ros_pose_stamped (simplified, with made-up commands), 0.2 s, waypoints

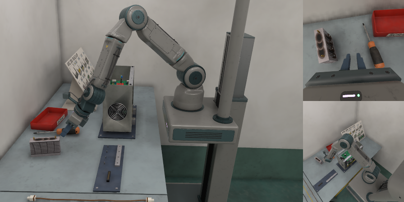R 616 200 53, 59 -4 -81, -7 -100 0, 19. Base. Camera 320 1250 639, -6 -92 -38, -100 4 6
pose: {position: {x: 0.6160, y: 0.1996, z: 0.0530}, orientation: {x: 0.950, y: -0.034, z: 0.310, w: 0.011}}
gripper: {position: 0.0191}
base: {forward: 0.0000, left: 0.0000, turn_left: 0.000}

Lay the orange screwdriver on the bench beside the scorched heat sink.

pose: {position: {x: 0.6111, y: 0.2000, z: 0.0418}, orientation: {x: 0.950, y: -0.034, z: 0.310, w: 0.011}}
gripper: {position: 0.0160}
base: {forward: 0.0001, left: -0.0001, turn_left: 0.000}
